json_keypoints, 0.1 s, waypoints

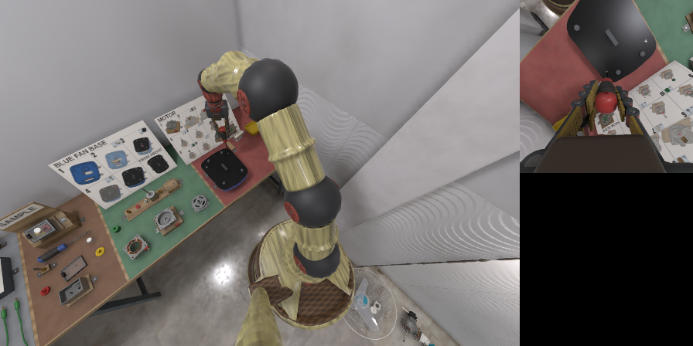R 680 149 1044, 2 -1 -100, 24 97 0, 30. Camera 44 172 1704, 47 -16 -87, -32 -95 0
{"arm": {"points": [677.8, 149.5, 1163.6, 673.8, 124.3, 1043.7, 686.1, 173.3, 1043.6]}}

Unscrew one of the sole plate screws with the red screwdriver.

{"arm": {"points": [677.7, 148.4, 1169.2, 674.3, 138.7, 1049.2, 681.9, 158.5, 1049.2]}}
